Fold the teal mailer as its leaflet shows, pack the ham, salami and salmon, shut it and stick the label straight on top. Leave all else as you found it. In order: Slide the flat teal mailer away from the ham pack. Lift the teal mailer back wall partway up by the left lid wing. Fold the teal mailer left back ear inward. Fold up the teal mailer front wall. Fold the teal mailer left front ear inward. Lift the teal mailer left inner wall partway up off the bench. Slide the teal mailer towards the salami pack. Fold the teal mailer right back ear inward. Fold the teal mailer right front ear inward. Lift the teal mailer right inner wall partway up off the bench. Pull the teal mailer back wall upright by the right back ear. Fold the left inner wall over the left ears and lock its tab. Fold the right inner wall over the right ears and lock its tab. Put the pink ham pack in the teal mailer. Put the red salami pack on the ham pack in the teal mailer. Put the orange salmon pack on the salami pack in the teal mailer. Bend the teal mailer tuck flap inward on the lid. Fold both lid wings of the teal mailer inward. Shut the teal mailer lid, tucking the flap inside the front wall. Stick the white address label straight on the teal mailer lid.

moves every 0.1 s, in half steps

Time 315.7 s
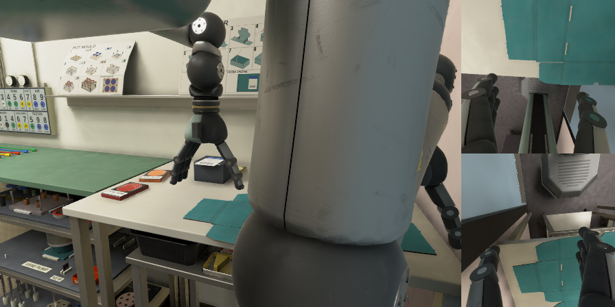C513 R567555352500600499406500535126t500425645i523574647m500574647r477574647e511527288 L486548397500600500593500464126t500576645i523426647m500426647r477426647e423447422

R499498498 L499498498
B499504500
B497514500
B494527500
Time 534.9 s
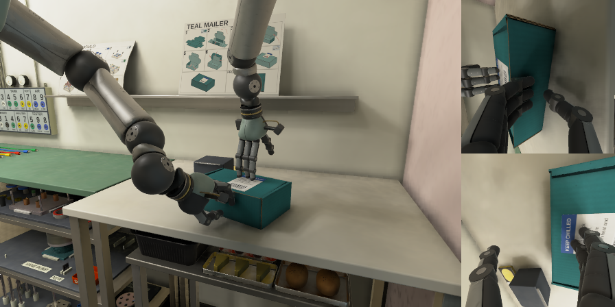C513 R519551448518596524442529424122t500424645i523574646m500564650r477574647e514443369 L493569409551556566466583456015t500518645i523485646m500485646r477485646e410487424

R459518447m500514495e534512472
R461516446m500516494 Le506496500
R462516445m500518494 Li500498501m500498501
R468512450m500518493 L500498503r500498501
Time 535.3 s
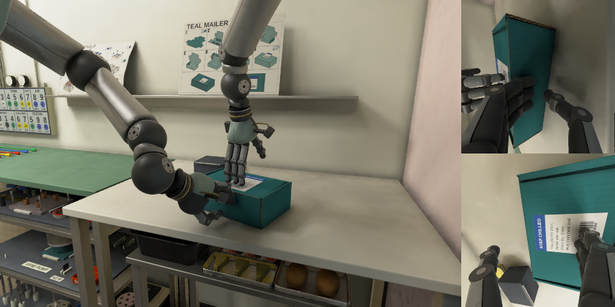C513 R512552438517596524442529424126t500425645i523574646m500571647r477574647e520443363 L493570409551556566466583456015t500518645i523485646m500485646r477485646e411487424

R496494482m500516494
R531476520i500501500m500508497
R555474550m500496502 L500498503
R562486560m500491504 Li500499500m500499500
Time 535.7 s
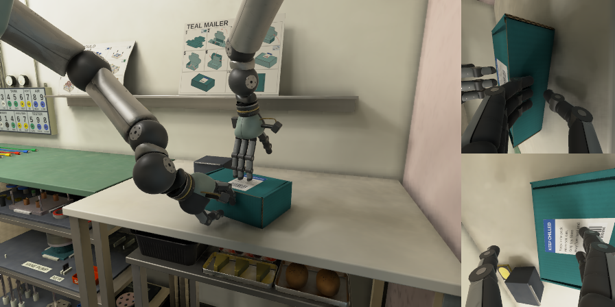C513 R519548444518595524443530424126t500424645i523574647m500580644r477574647e521442363 L493570409550556566466583455017t500518645i523484647m500484647r477484647e411487424

R561502558m500492503 Li500501500m500500499r500500499
R553514551
R531520528
R506518506
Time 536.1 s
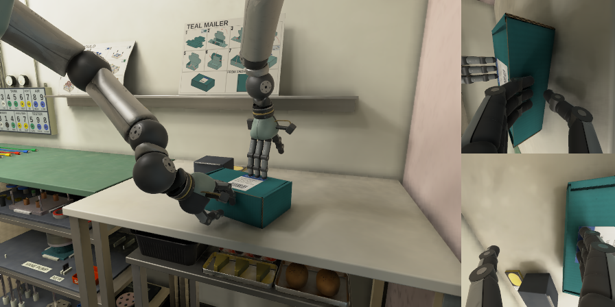C513 R529551453518595524442530424126t500424645i523575646m500575646r477575646e514447369 L493570409550556566466583455016t500518645i523484647m500484646r477484646e411487424

R483514477 Lm500500501
R469516457
R462516447 Li500499500
R458516443i500508497e533490473
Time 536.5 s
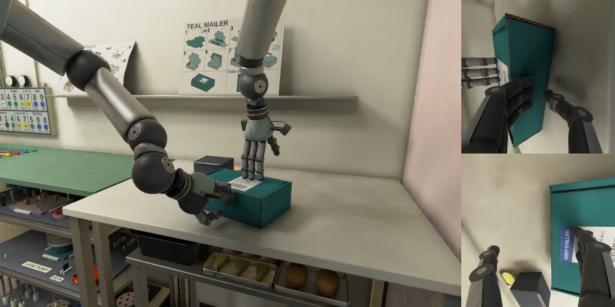C513 R524551446518596523443529424126t500424645i523564650m500574646r477574647e518445365 L493570409550556566466583455016t500518645i523485647m500485647r477484646e411487424

R459516445i500512496
R458516443i500515495 Lm500499500
R456516445i500517494 Lr500500501
R459514447i500519493 Lm500498500
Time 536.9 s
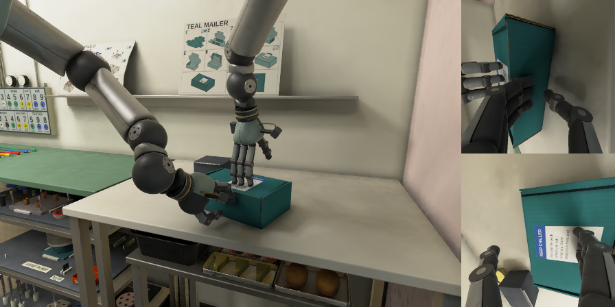C513 R516552435518596523443529423126t500425645i523568648m500574646r477574647e523442360 L493570409550556566466583455015t500518645i523485646m500485646r477485646e411487424

R473500465i500519493
R489486483504502499500i500513495 Li500498500r500499500
R496484496i500497501r500502499
R496490499i500492503 Li500499500
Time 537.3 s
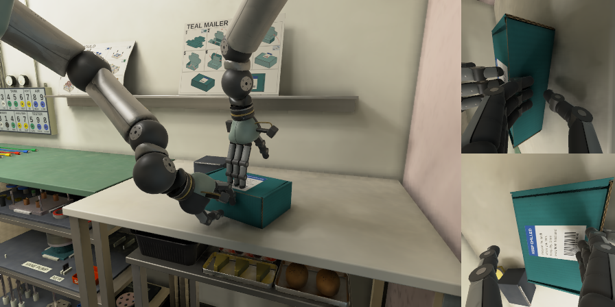C513 R514550432518595524442530424126t500425645i523582643m500574646r477574647e525441358 L493570409550556566466583455016t500518645i523484646m500484646r477484646e411487424

Ri500492503
Ri500496502
hold
Lm500501500
L497500497
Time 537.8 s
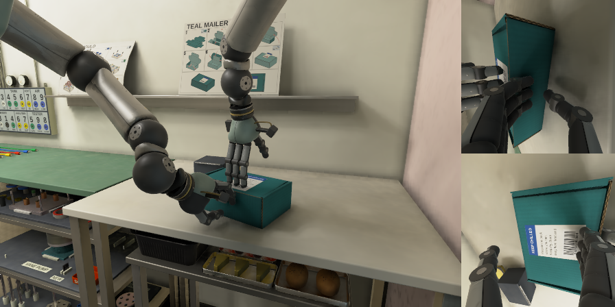C513 R513550432519595525442531424126t500424645i523575646m500574646r477574646e526441358 L493570409550556566466583455016t500518645i523484646m500484646r477484646e411487424

hold
L496500499
hold
hold
L499498499m500499500
